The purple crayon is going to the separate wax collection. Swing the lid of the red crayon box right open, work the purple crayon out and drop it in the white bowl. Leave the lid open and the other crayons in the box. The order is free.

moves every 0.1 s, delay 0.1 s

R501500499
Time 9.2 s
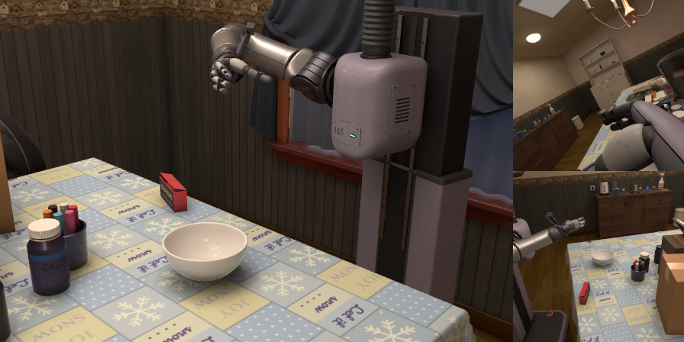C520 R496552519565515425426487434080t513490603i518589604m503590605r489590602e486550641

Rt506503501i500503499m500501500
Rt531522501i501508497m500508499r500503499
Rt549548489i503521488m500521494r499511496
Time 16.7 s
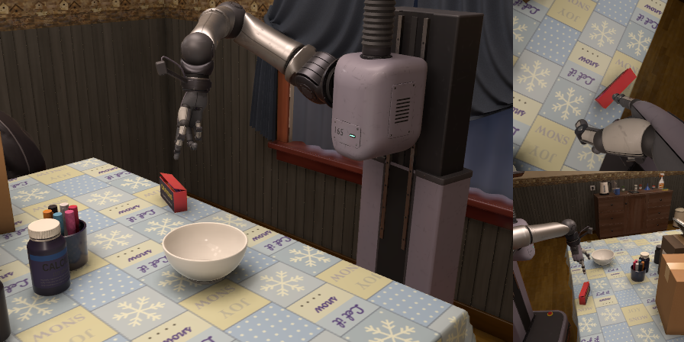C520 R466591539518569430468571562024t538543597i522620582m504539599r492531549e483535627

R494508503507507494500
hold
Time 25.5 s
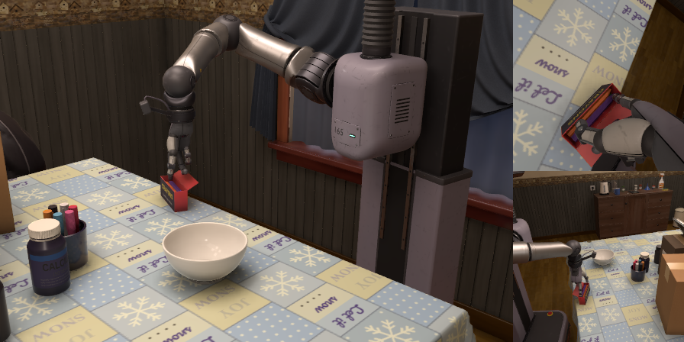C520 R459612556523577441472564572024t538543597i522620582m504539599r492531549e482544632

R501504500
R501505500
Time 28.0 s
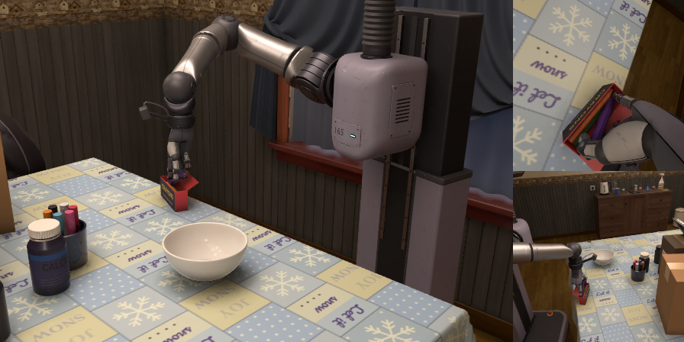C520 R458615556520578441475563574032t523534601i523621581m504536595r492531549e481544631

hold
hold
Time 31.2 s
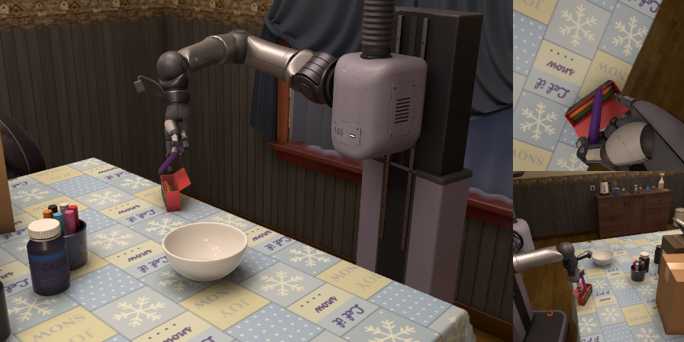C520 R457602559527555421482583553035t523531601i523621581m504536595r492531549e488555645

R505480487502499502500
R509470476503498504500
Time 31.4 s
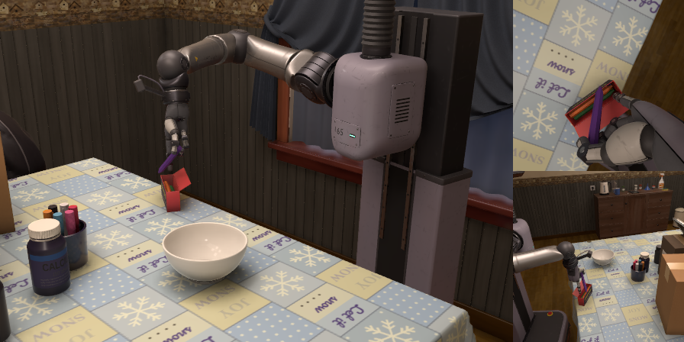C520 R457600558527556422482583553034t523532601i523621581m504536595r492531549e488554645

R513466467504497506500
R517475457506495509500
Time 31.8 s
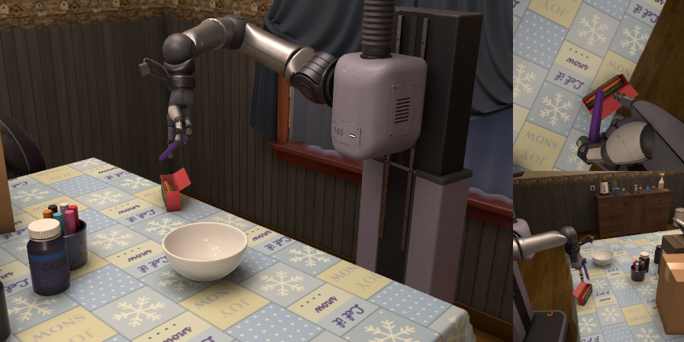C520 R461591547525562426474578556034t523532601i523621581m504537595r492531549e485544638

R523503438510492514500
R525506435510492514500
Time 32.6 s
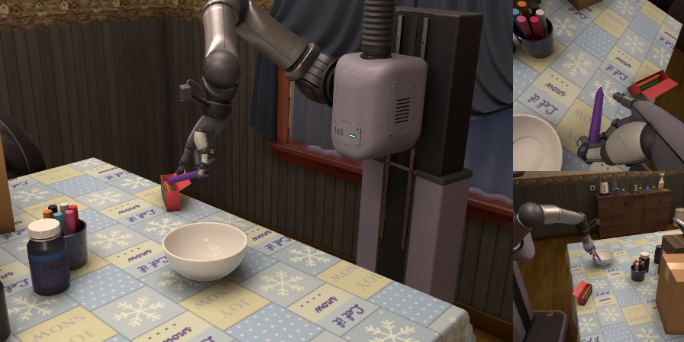C520 R476596506514583445443552564034t523532601i523621581m504537595r492531549e484523589

R525516440508494511500
R524517441507494511500
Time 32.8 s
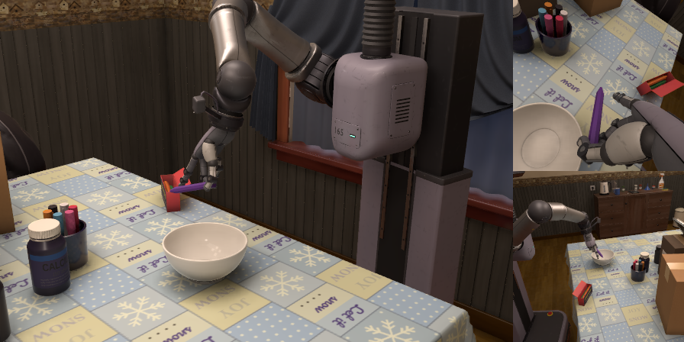C520 R480599496510586450438545564034t523532601i523621581m504537595r492531549e488524576

R523517445506494510500
R519515454505495509500
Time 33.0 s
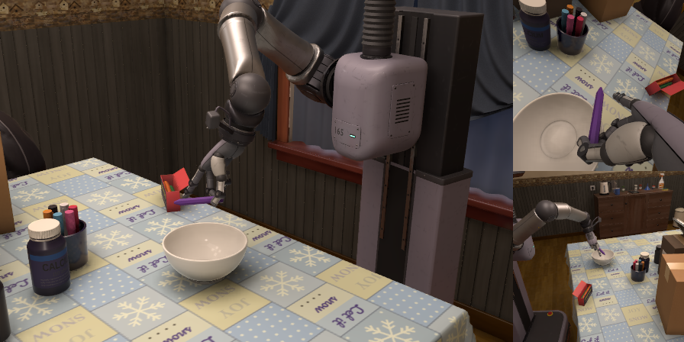C520 R484602487506589454433538564034t523532601i523621581m504537595r492531549e492526564

R515512465504496507500
R509507479
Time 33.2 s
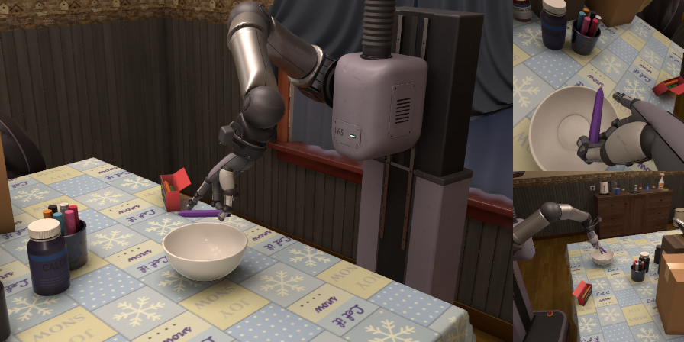C520 R487604479503590457430533563034t523532601i523621581m504537595r492531549e497530555

R505503490
hold
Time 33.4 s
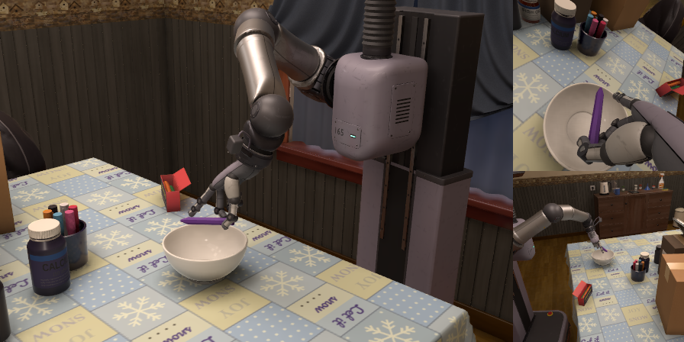C520 R488606476502591459428530563034t523532601i523621581m504537595r492531549e500533550

hold
hold
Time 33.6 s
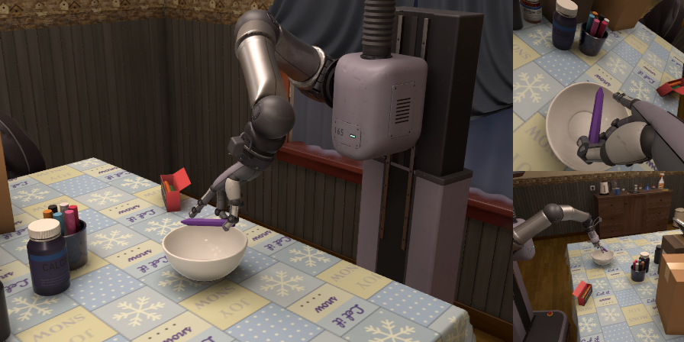C520 R488606475502591459428530562034t523532601i523621581m504537595r492531549e501534549

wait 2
R500499501
R499499501
hold
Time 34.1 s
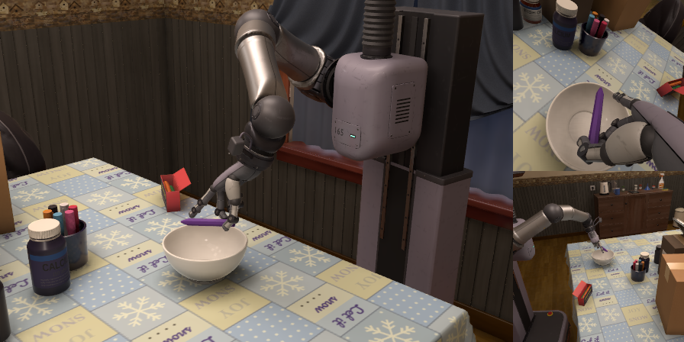C520 R488606475502591458428530562034t523532601i523621581m504537595r492531549e501534549

R500499501
hold
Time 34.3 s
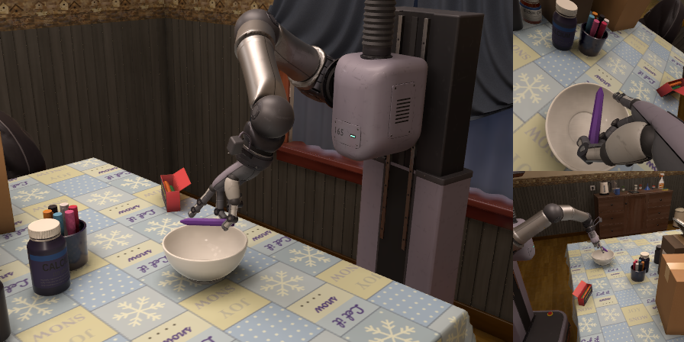C520 R488606475502591458428530562034t523532601i523621581m504537595r492531549e500534549

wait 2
R500513500
R500527500
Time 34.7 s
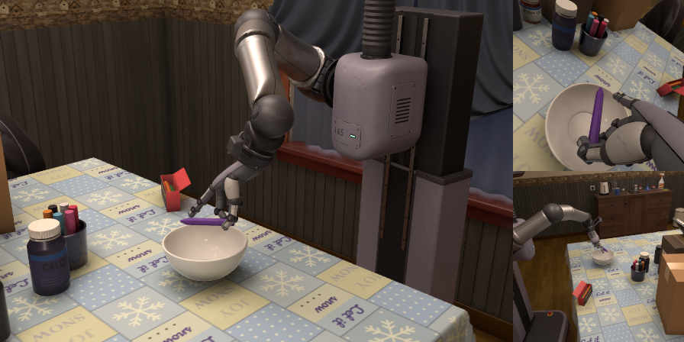C520 R488606475502591458428530562034t523532601i523621581m504537595r492531549e500534549

R500539501e500516490
R500539501
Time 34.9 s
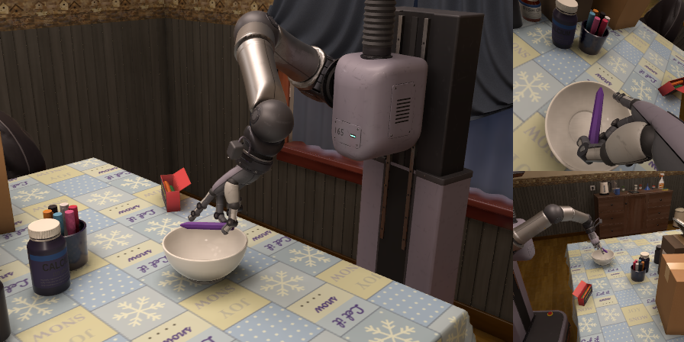C520 R488609475502591458428530562034t523532601i523621581m504537595r492531549e500535548

R500528501
hold
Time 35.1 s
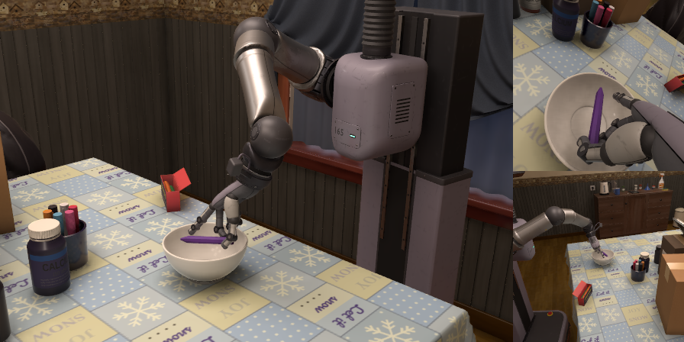C520 R488616475502591458428530563034t523532601i523621581m504537595r492531549e500538547

hold
R501501500
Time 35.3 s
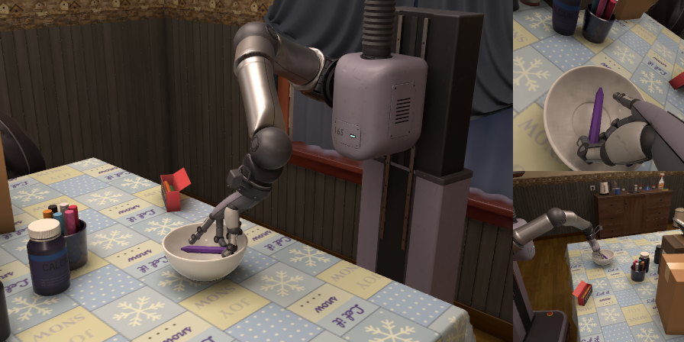C520 R488620476502591458428530562034t523532601i523621581m504537595r492531549e500540546

hold
hold
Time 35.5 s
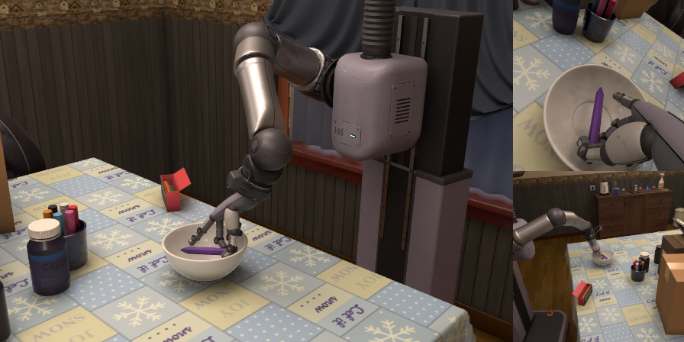C520 R488620476502591458428530562034t523532601i523621581m504537595r492531549e500540546

Rt507504498
hold
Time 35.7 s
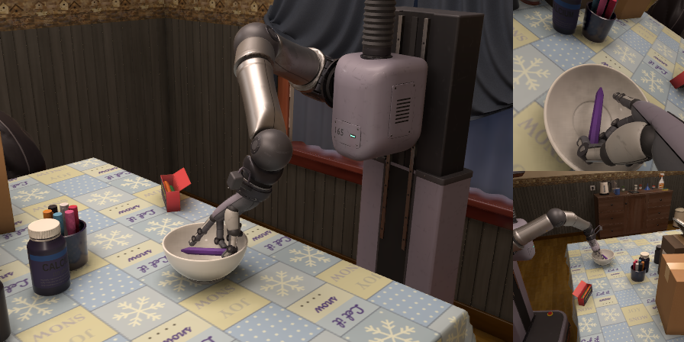C520 R488620475502591458428530562034t523532601i523621581m504537595r492531549e500540546

Rt507503499m500497498
Rt507501499
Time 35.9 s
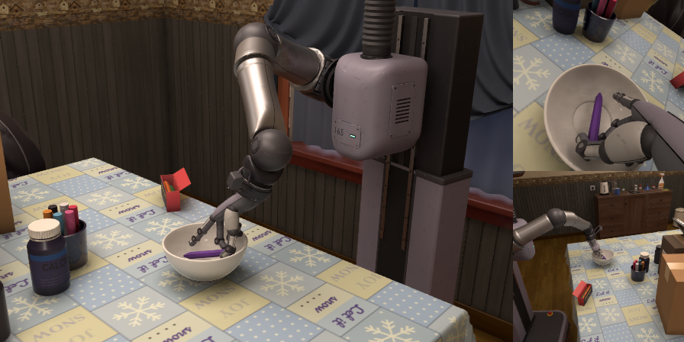C520 R488620475502591458428530562031t528534600i523621581m504535594r492531549e500540546

Rt507500499
Rt510500497
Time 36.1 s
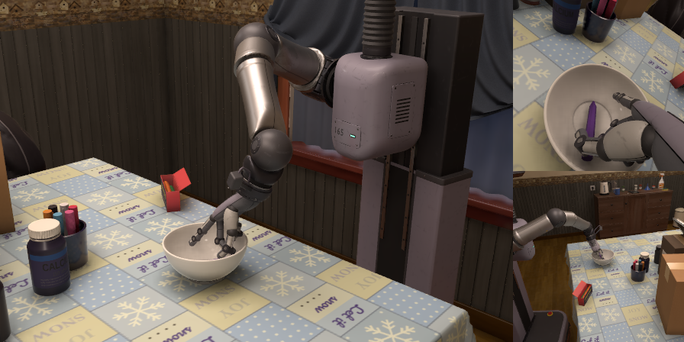C520 R488620475502591458428530562029t531536600i523621581m504534593r492531549e500540546

Rt512500496
Rt512501496
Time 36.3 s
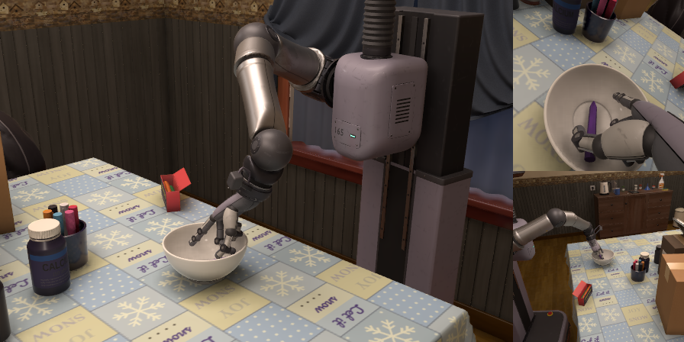C520 R488620475502591458428530562029t537536598i523621581m504534593r492531549e500540546

Rt511501496
Rt507501497
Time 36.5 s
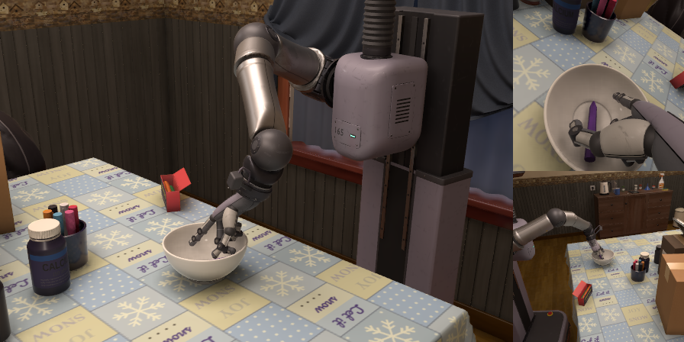C520 R488620475502591458428530562029t545536596i523621581m504534593r492531549e500540546

hold
hold
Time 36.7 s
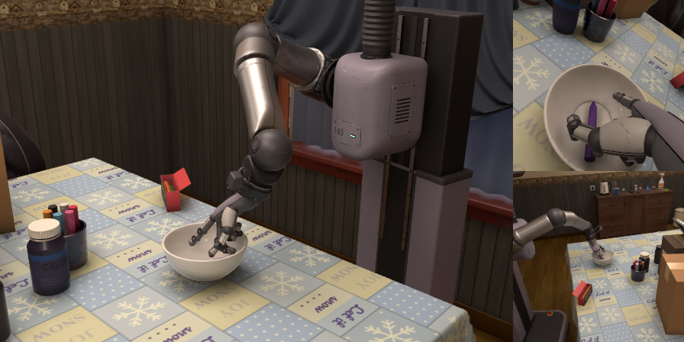C520 R488620475502591458428530562028t551537594i523621581m504534593r492531549e500540546

R500489501
R500477501
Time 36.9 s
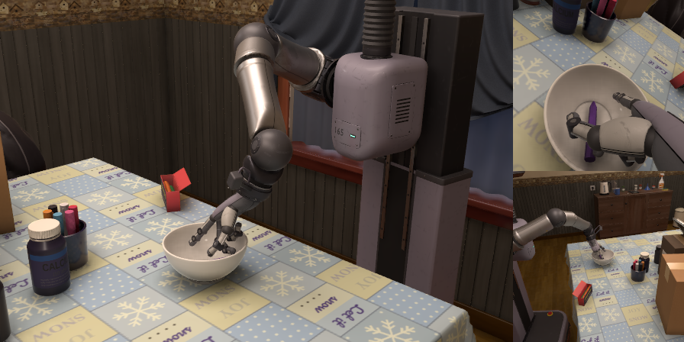C520 R488620475502591458428530562028t552537593i523621581m504534593r492531549e500540546

R500459501
R501447502
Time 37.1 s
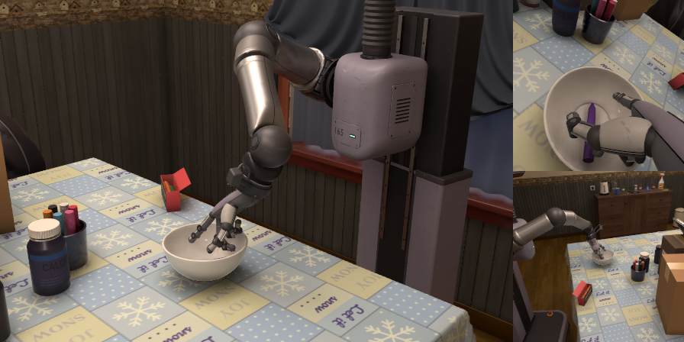C520 R488617476502591458428530563027t552537593i523621581m504534593r492531549e500539546

R501440508
R501440514
